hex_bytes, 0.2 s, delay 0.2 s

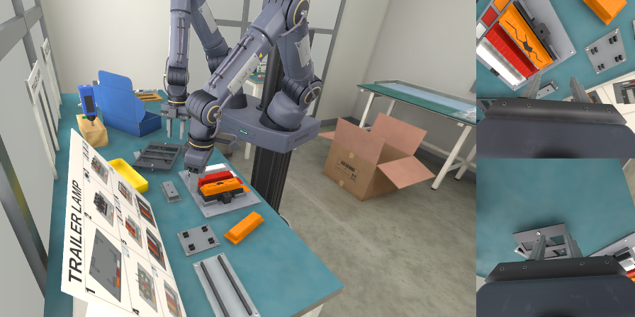R -201 458 938, -2 99 -15, 99 -1 -17, 39. L -71 432 604, -6 100 7, -18 6 -98, 59. Base. Camera 525, 5 50 87, 99 -10 0

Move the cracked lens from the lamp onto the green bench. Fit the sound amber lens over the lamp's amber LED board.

6A19D87E781582D97FA5A8EF8817F07E07F763976B800800800
